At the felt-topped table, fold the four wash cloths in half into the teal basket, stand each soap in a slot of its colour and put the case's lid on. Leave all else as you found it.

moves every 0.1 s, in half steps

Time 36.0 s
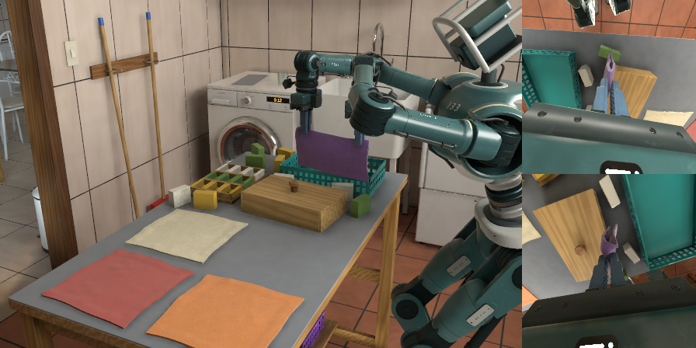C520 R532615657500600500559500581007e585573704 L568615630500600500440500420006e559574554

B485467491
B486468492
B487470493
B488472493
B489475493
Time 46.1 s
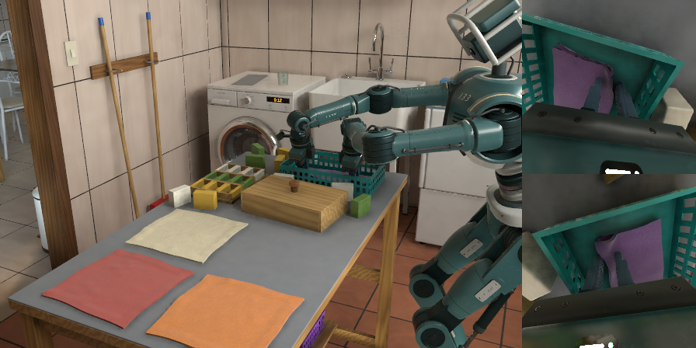C520 R533666694512597523543474586025e596601706 L573666674512597523458526413026e572604588

hold
hold
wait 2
R499492498498500501500 L499492498498500501500
R498484494497500502500 L497484495497500502500
R497476492493500504500 L497478492493500504500
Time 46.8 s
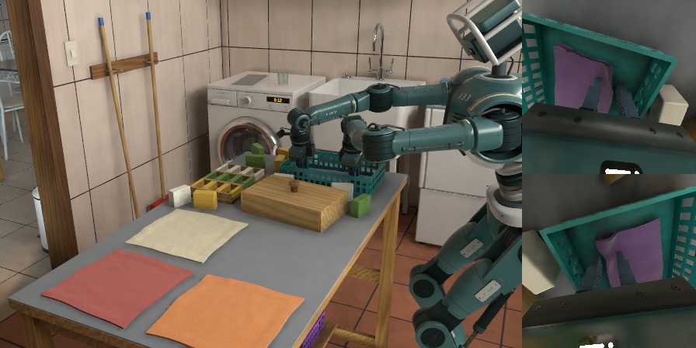C520 R533664694510597521543476587026e596599707 L573664674510597521457524413026e572603588

R497472492489498505500 L497472492490500506500
R498466497487500506500 L498466497488502507500
R499462498487500506503 L499462498487500506503e498460520
R501460502487500506500 L500460500487500506500
R502460503487500506504 L501460502487500506504
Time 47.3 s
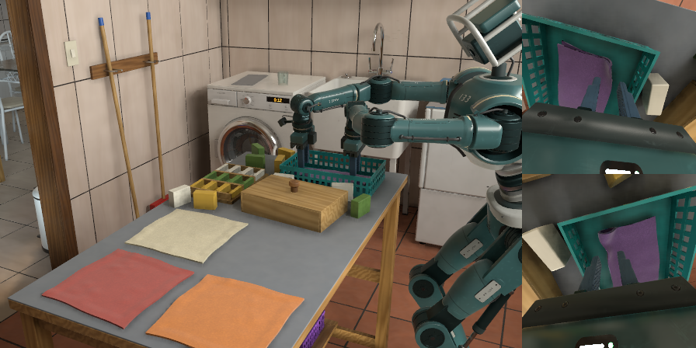C520 R532654693504599510544489589033e598594717 L573654673504599510456511411032e572594592

R502460503489500505500 L502460503489500505500
R501460502490500504505 L502460503490500504506
R502462503494500502500 L500458504492500503500
R502460503497500502505 L502460503497500502505
R502458503497500502500 L501460502497500502500
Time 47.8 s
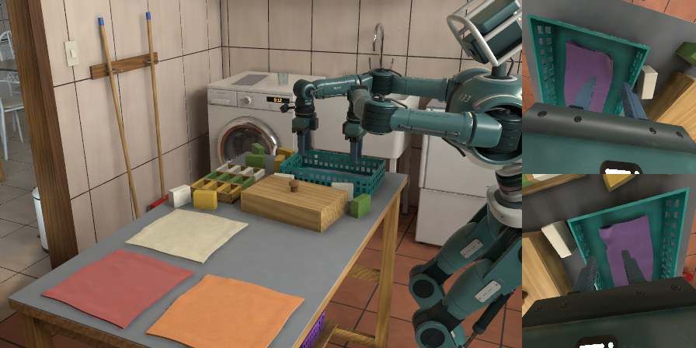C520 R533642694501600503544496590043e600589723 L573642674501600503456503410044e573587597

R501460502496500500505 L501460502497500502504
R499464503 L500462504
R499468503498500501500 L501468502497500499503
R501474502 L501474502497500499500
R501482502498500501500 L501482502498500501500
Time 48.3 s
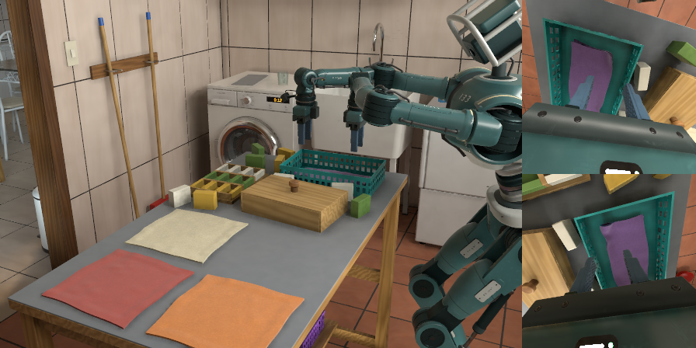C520 R533634695500600501544499590048e601585725 L573633675500600501456501410051e574581599

R500492500 L500492500
R500498500500500500503
hold
hold
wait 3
B500502500
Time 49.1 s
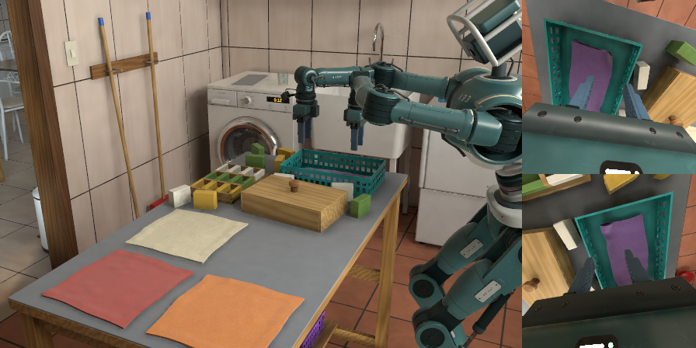C520 R533633695500600501544499590051e601584725 L573633674500600501456501410051e574581599

B501504500
B501506500
B502508500
B502509500
B502511500
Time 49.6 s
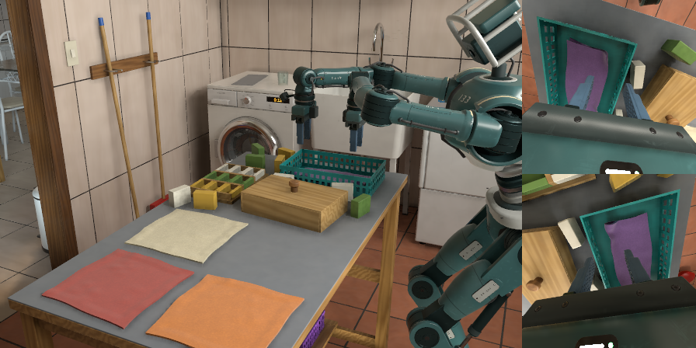C520 R532633691500600501544499590051e600584722 L572633671500600501456501410051e572581596

B502513500
L500498500 B503515500
B504517500
B504518500
B504520500
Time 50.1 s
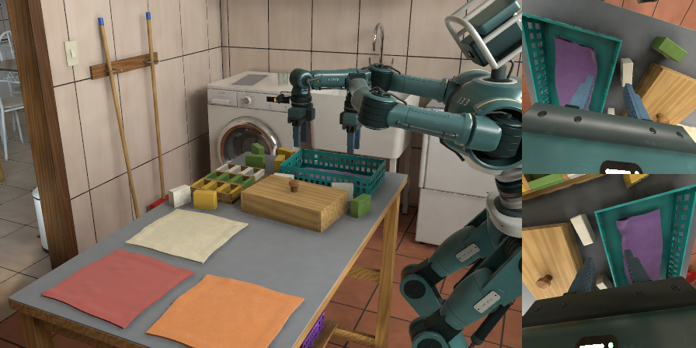C520 R528633684500600501544499590051e596584714 L569633664500600501456501410051e569581588

B504521500
B505523500
B505525500
B505526499
B505527499
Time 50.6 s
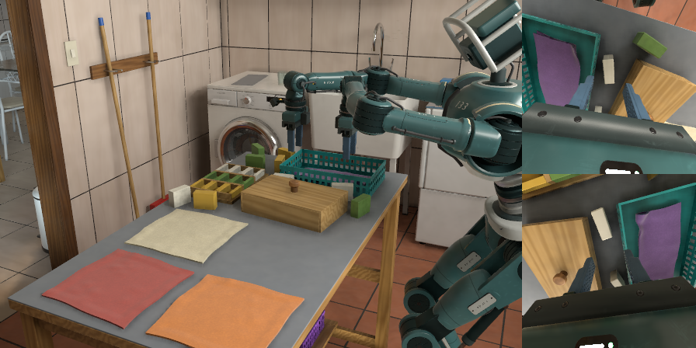C520 R523633671500600501544499590051e591584701 L563633651500600501456501410051e564581576

B506529500
B506531500
B507532500
B507532500
B507533500
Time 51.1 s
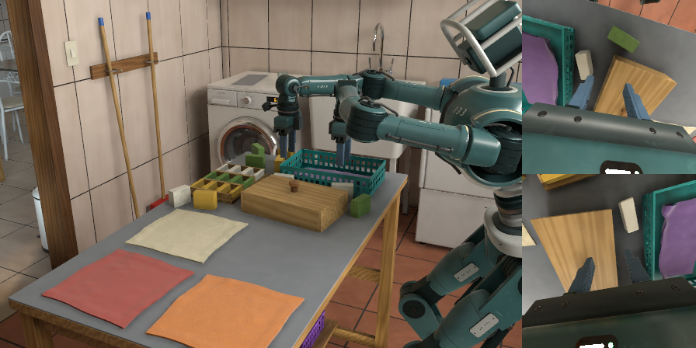C520 R516633656500600501544499590051e584584686 L556633636500600501456501410051e557581560

B507535500
B507536500
B507537500
B507537499
B508538499
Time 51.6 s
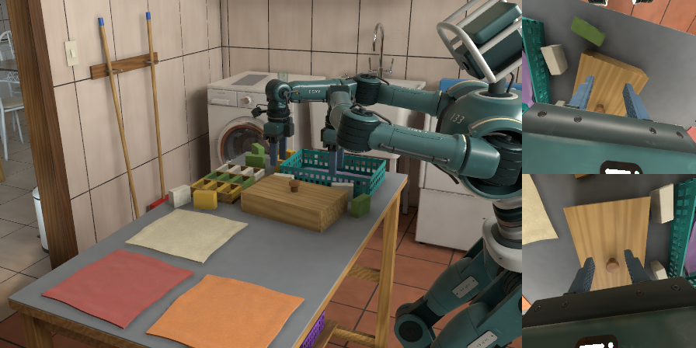C520 R508633637500600501544499590051e576584667 L548633617500600501456501410051e549581542

B508538500
B508539500
B508540500
B508540500
B508540500
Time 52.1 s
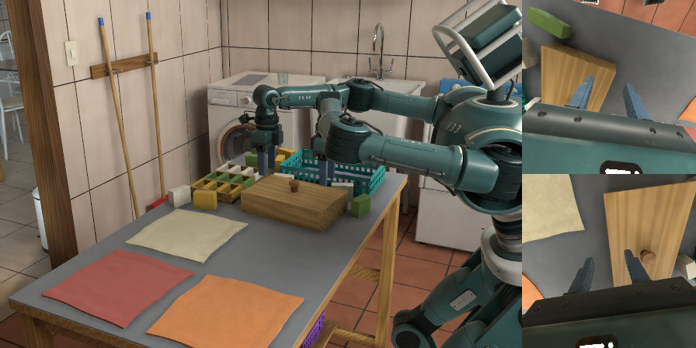C520 R499633617500600501544499590051e567584647 L539633597500600501456501410051e540581522

B508540500
B508540499
B508540499
B508541500
B508540500
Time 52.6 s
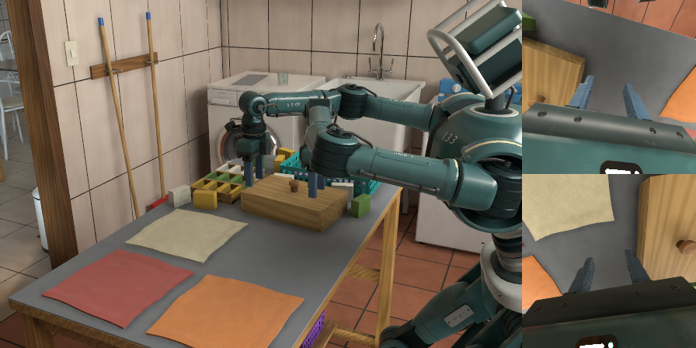C520 R491633599500600501545499590051e558584626 L531633579500600501455501411051e530581501

B508540500
B508540500
B508539500
B508538500
B508538500
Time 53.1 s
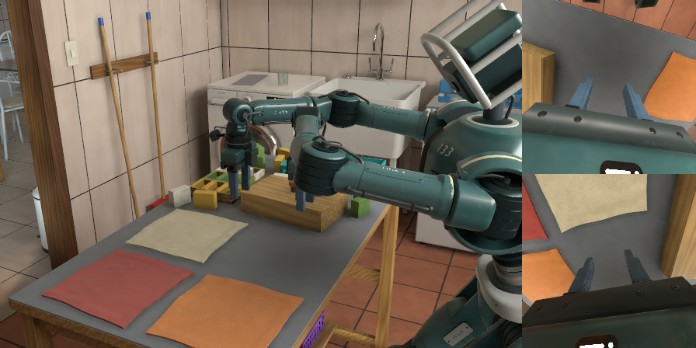C520 R482633578500600501545499590051e549584606 L522633558500600501455501411051e521581481

B508537499
B507536499
B507535500
B507534500
B507534500
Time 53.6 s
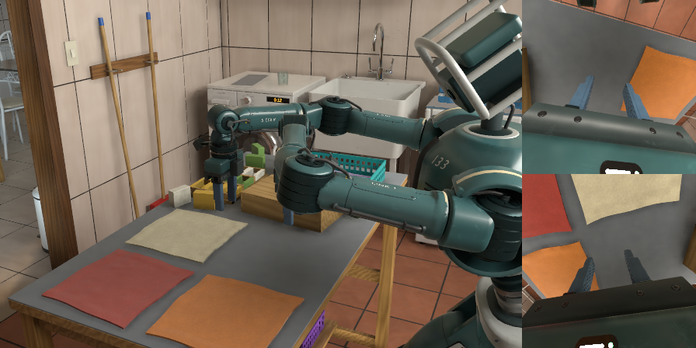C520 R474633560500600501545499589051e541584588 L514633540500600501455501411051e513581462

R500500500 B507533500
B506531500
B506529500
B506528500
B506527500
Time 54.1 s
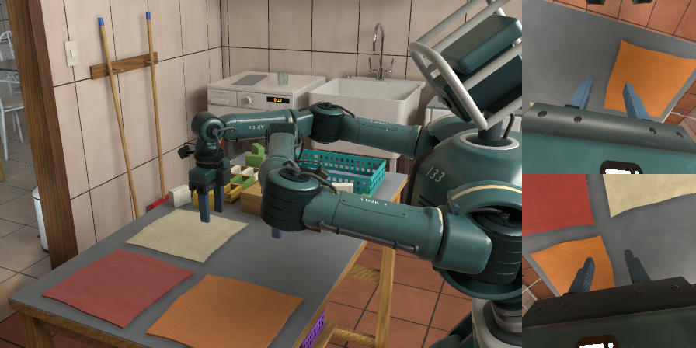C520 R466633542500600501545499589051e534584572 L506633522500600501455501411051e506581447

B505526499
B504525499
B504523500
B504521500
B504519500
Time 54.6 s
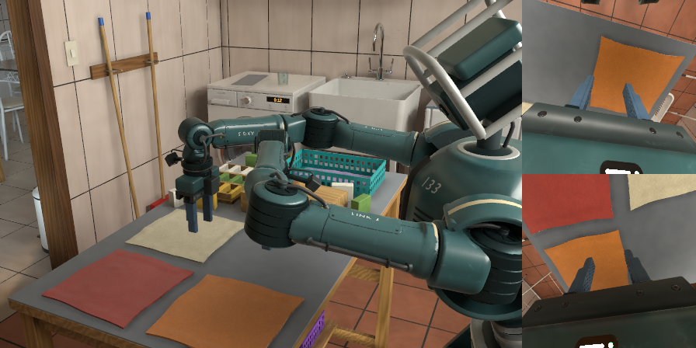C520 R460633530500600501545499589051e529584560 L501633510500600501455501411051e501581434

B504517500
B504516500
B503514500
B502512500
B502511500
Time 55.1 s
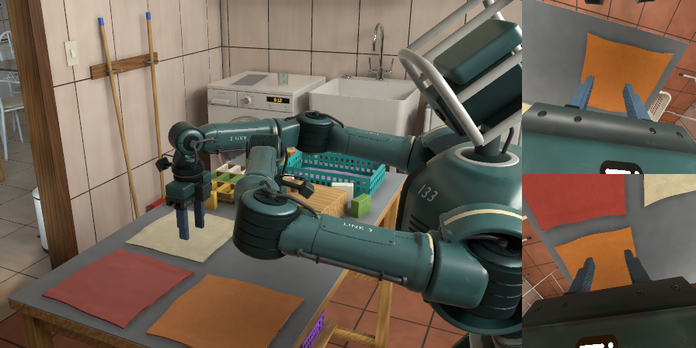C520 R457633522500600501545499589051e525584552 L497633502500600501455501411051e497581427

B502509500
B501507500
B501505500
hold
hold
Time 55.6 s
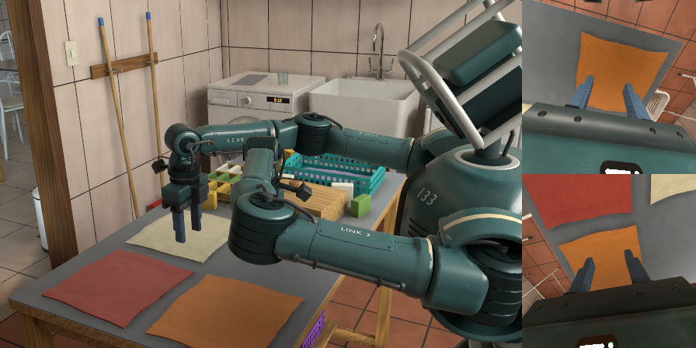C520 R455633519500600501545499589051e524584549 L496633499500600501455501411051e495581424

hold
hold
hold
R501508494 L501508494
R501518487 L501518487
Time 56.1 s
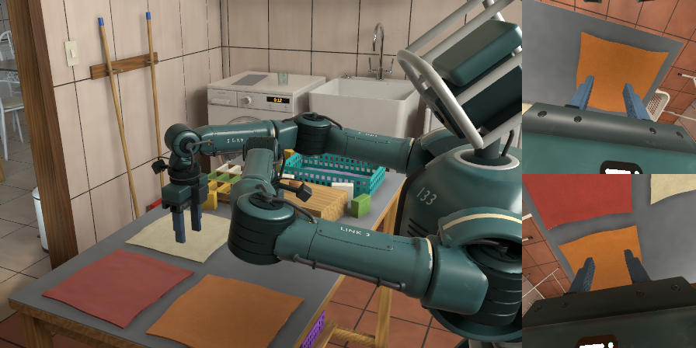C520 R455633519500600501545499589051e524585549 L496633499500600501455501411051e495581423

R503528479 L502528480
R503536475 L504534476
R505542473 L506542475
R505546473 L505548473
R503550475 L506550475
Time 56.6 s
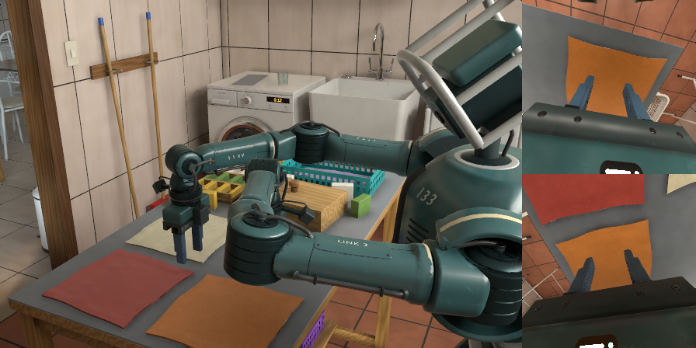C520 R456644512500600501545499589051e523590547 L497644492500600501455501411051e494586417

R502550477 L503550479
R502550485 L502550485
R501550490498498501500 L501550490500498500500
R501552494 L501552494
R501552497 L501552497
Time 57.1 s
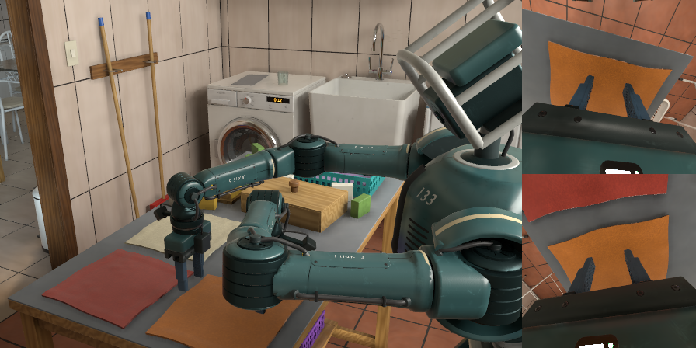C520 R457658508500600500544500590051e522597546 L497658488500600501456501410051e493593414

R500548500 L501548497
R500544500 L500542500
R500534500 L501534502
R500524500 L501524502
R500512500 L500512500
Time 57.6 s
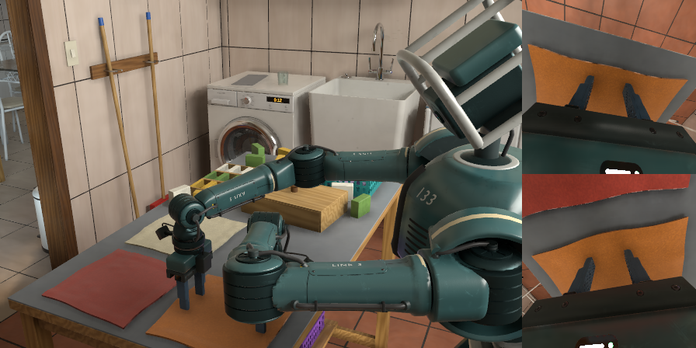C520 R457668508500600500544500590051e522602544 L497668488500600501456500410051e493599415

R500504500
hold
hold
L500502500
R500504500 L500504500
R500506500 L500506500
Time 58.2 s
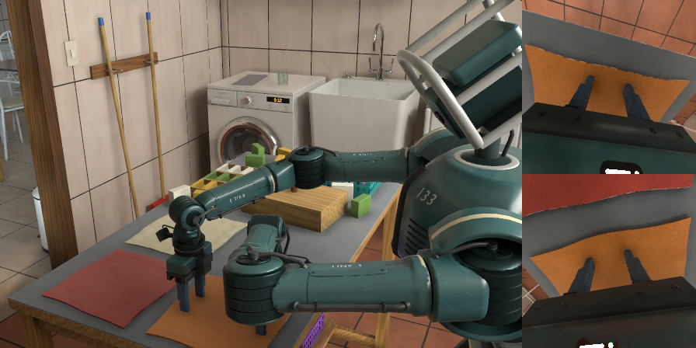C520 R457669508500600500544500590051e522602544 L497669488500600501456501410051e493599415

R500508500 L500508500
R500506500500500500497 L500508500
R500508500 L500508500
hold
R500508500501500497496 L500506500499500498500
R500508500501500497509
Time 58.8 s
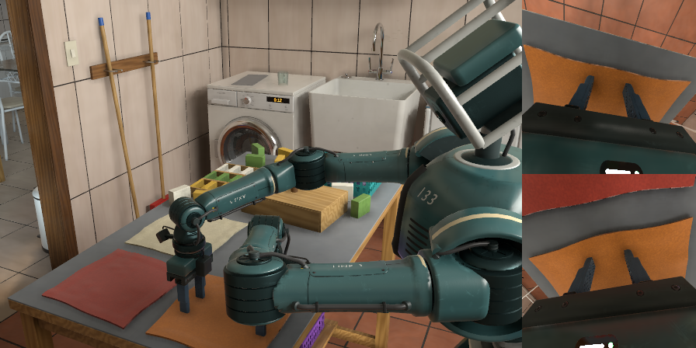C520 R457670508500600500544500590049e522603544 L497669488500600500456500410051e493600415

L500508500
R501506502500500500493 L500508500500500500491
hold
L500506500
R501508502
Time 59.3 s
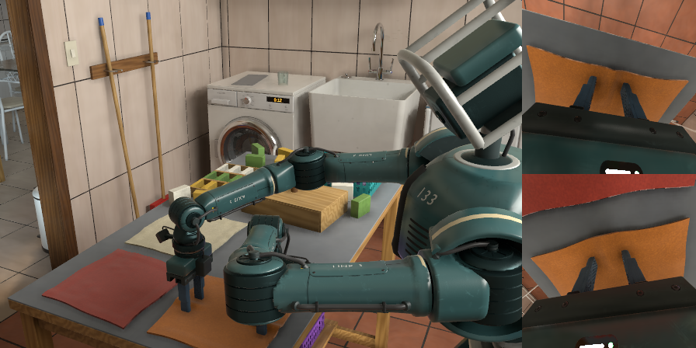C520 R457670508500600500544500590043e522603544 L497669488500600500456500410043e493600415

R501508502500500500492 L500506500500500500492
hold
hold
L499508498
R500506500501500497492 L499508498499500498493
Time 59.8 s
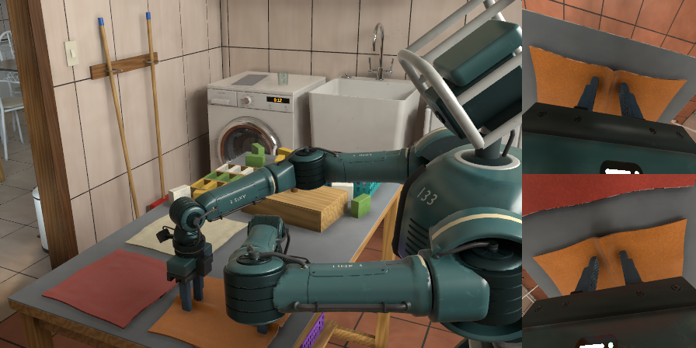C520 R457670508499600500544501590032e522603544 L497670488500600500456500410032e493600415

hold
R500508500 L500506500
R501508502500500500500
R501508502500500500492 L500508500500500500491
hold
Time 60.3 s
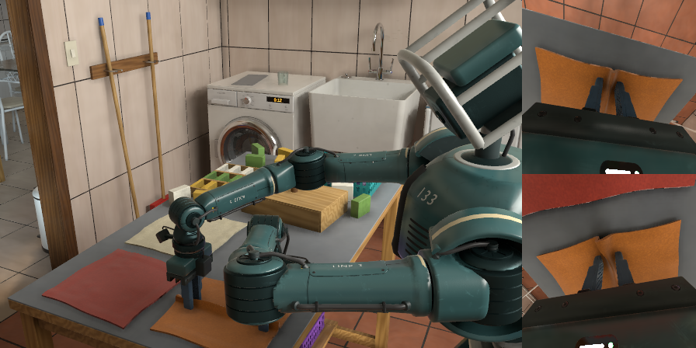C520 R457670508500600500544500590022e522603544 L497670488500600500456500410022e493600415

L502506499
hold
R500506500500500500492 L502508499500500500493
hold
R499508503
hold
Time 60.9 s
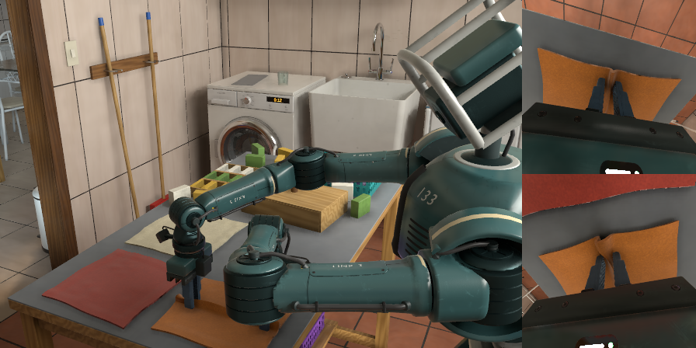C520 R457670508499600500544501590015e522603544 L497669489499600501456500410016e493600415

R501508502502500499493 L501508497499500498492
R501508502502500499493 L501508497499500498492
hold
hold
hold
hold
hold
hold
hold
L500506500
hold
L500508500
hold
hold
hold
hold
hold
hold
hold
hold
L500506500
hold
hold
L500508500
hold
hold
hold
hold
hold
hold
hold
L500506500
hold
hold
L500508500
hold
hold
hold
hold
hold
hold
hold
L500506500
hold
hold
L500508500
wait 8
R501500502 L500500500
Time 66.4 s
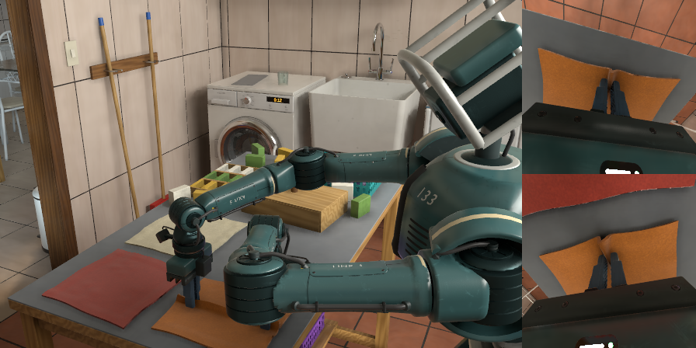C520 R457670508499600500544500590008e522603544 L497669488500600500456500410007e493600415

R501490502 L500490500
R500478500 L500478500
R500466500 L502466499
R500460500500500500495 L502460499
R500458500 L500458500
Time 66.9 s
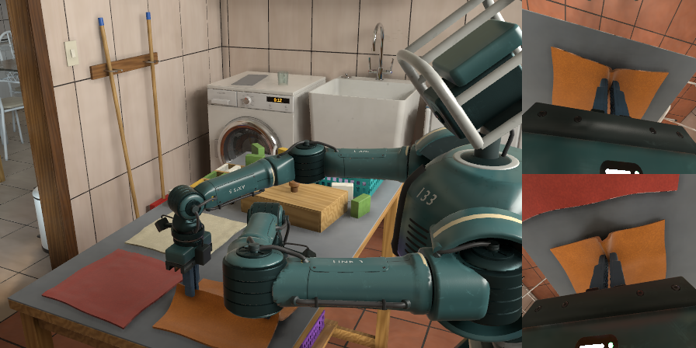C520 R457662508500600500544500590005e522599545 L497662488500600500456500410007e493596414

R500456500499500498500 L499456498
R500454500 L500456500
R500456500 L500456500
R500456500 L500456500
R500456500 L500456500
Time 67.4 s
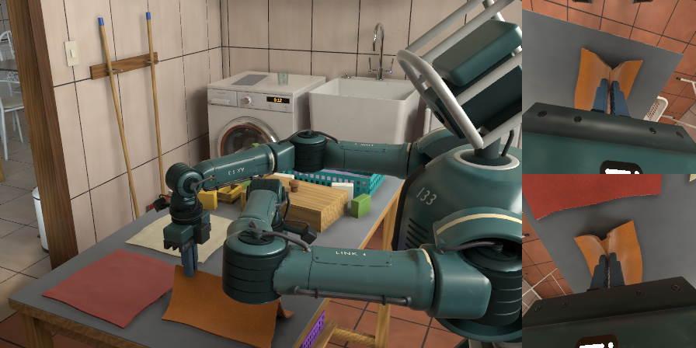C520 R457651508500600500544500590005e522593546 L497650488500600500456500410007e493590413

R500456500 L500458500
R500456500 L500456500499502498500
R500456500 L500456500
R500456500 L500456500
R500456500 L500458500
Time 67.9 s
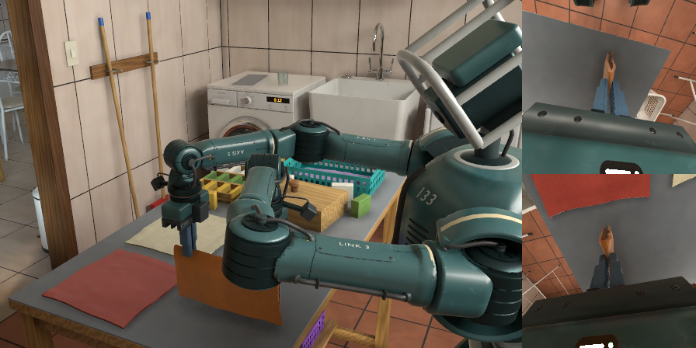C520 R457638508500600500544500590005e522587545 L497638488501600500455500411007e494584413

R500456500 L500456500
R500456500 L500456500
R500456500 L500456500
R500456500 L500456500
R500456500 L500458500
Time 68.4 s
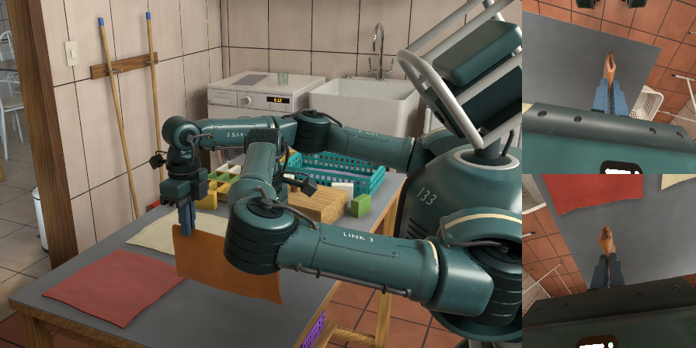C520 R457625509500600500544500590005e522581543 L497625488501600500455500411007e495578414

R500456500 L500458500
R500460500 L500460500
R500464500 L500464500
R500472500 L500472500
R500482500 L500482500
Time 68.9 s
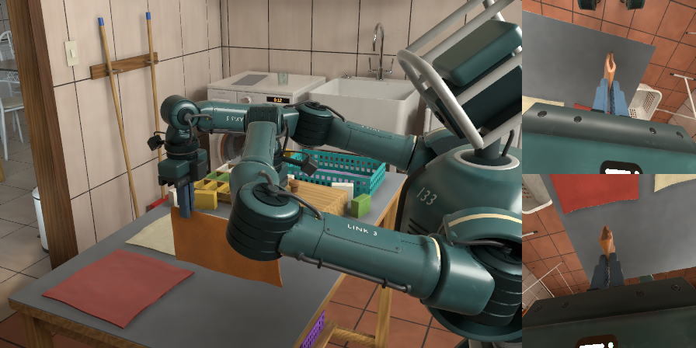C520 R457616509500600500544500590005e523576541 L497616488501600500455500411007e496573414

R500490500 L500490500
hold
hold
hold
hold
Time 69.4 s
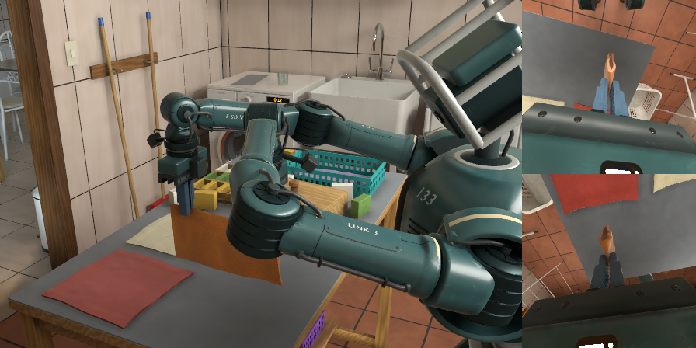C520 R457614509500600500544500590005e523575540 L497614488501600500455500411007e496573414

hold
hold
hold
hold
hold
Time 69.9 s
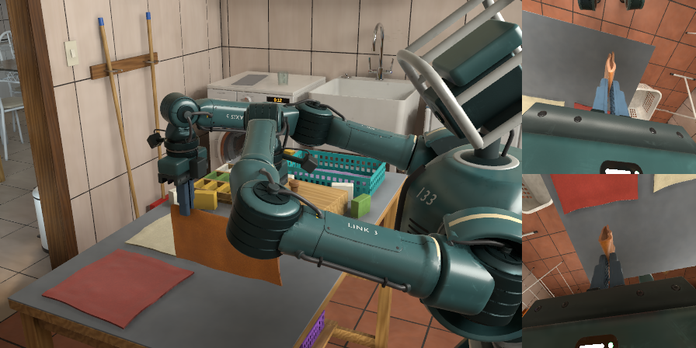C520 R457615508500600500544500590005e523576540 L497614488501600500455500411007e496573414

B500499500
B499497500
B499495500
B499493500
B498491500
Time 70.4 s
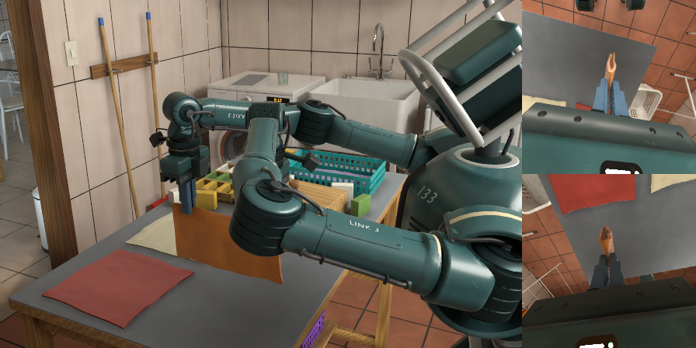C520 R458615511501600500544500590005e524576542 L498614491501600500455500411007e497573416

B498489500
B498487500
B497486500
B497484500
B497482500
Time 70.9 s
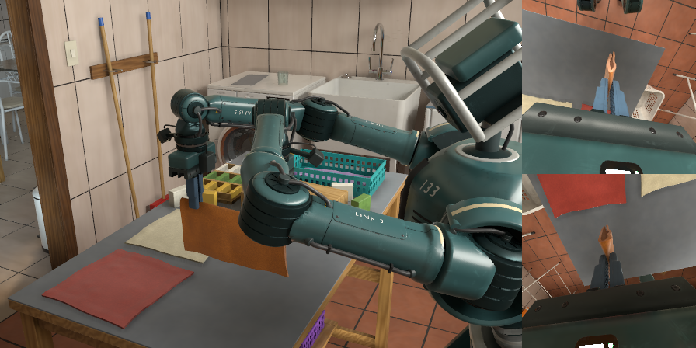C520 R461614518500600500544500590005e527576549 L501614498501600500455500411007e500573423

B496481500
B495480500
B495478501
B496475501
B496474500
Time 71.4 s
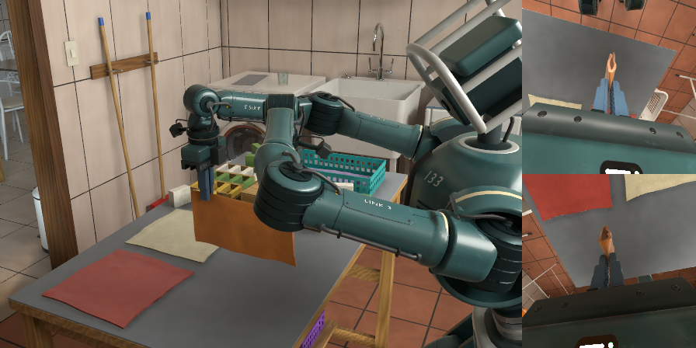C520 R466614528500600500544500590005e531576560 L506614508501600500455500410007e505573434

B495473500
B494472500
B494470500
B494469500
B494468500
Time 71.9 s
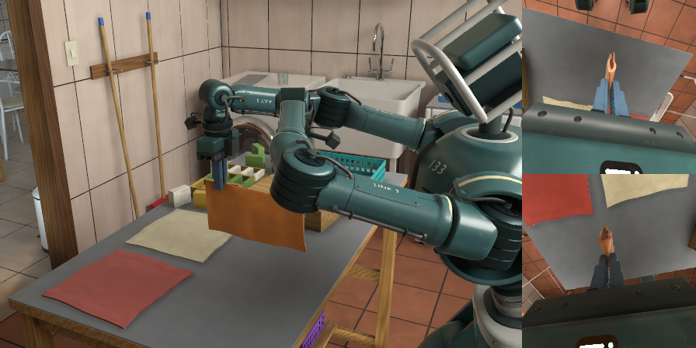C520 R473615544501600500544500590005e538576575 L513615524501600500455500410007e511573449

B493467500
B493465501
B493464501
B493464500
B493463500
